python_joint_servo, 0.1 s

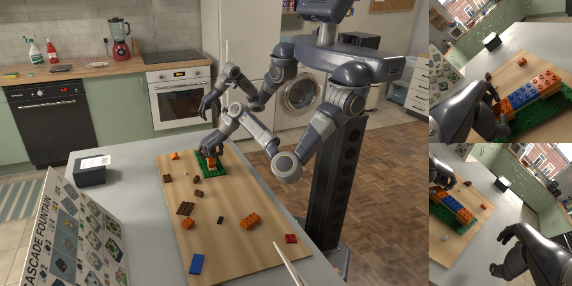R joints 78 45 -61 126 46 -100 15, 399 -299 133, -2 0 -100, 100 3 -2, 50, tips 15 14 124, 24 79 125, 6 79 125, -10 40 66, -22 39 59. L joints 7 52 -70 95 17 -92 66, 482 -47 58, 1 -4 -100, -100 6 -1, 16, tips 18 -25 106, 18 -67 107, 6 -45 63, -10 -43 56, -22 -42 51. Torso joints 566. Base. Camera 767 972 699, -25 -84 -47, -95 30 -3
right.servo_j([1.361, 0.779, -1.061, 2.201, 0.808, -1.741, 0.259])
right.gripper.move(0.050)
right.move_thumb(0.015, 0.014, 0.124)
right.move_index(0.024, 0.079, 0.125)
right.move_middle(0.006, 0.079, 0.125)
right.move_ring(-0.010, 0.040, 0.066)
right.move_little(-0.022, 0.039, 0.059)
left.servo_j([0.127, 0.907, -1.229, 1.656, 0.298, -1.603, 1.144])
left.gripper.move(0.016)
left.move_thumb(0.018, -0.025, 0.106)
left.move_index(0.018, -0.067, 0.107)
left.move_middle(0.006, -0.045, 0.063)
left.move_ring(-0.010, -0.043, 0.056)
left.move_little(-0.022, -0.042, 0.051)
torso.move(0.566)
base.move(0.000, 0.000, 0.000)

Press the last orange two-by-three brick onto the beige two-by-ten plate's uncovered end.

right.servo_j([1.330, 0.789, -1.059, 2.195, 0.799, -1.743, 0.283])
right.gripper.move(0.055)
right.move_thumb(0.015, 0.011, 0.124)
right.move_index(0.024, 0.081, 0.125)
right.move_middle(0.006, 0.082, 0.125)
right.move_little(-0.021, 0.039, 0.059)
left.servo_j([0.122, 0.910, -1.225, 1.653, 0.306, -1.612, 1.139])
left.gripper.move(0.015)
left.move_thumb(0.018, -0.024, 0.107)
left.move_ring(-0.011, -0.043, 0.056)
